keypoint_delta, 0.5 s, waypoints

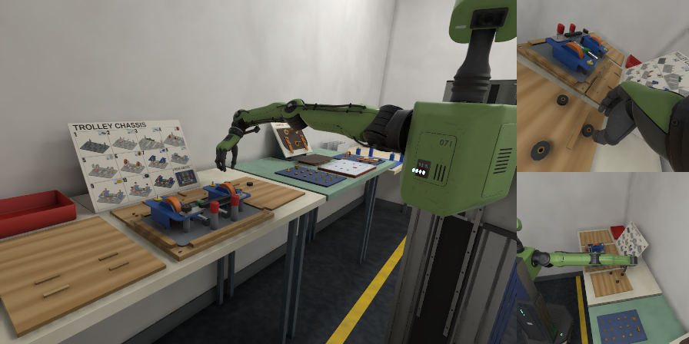R -111 293 1142, 2 100 -2, -62 -1 -78, 38, tips 15 20 124, 24 73 125, 6 73 125, -10 40 66. Base. Camera 383, 2 26 97, 100 -6 0

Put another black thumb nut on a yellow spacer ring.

R502566497503499505488500506t499499500i500499500r500500500 B500500500
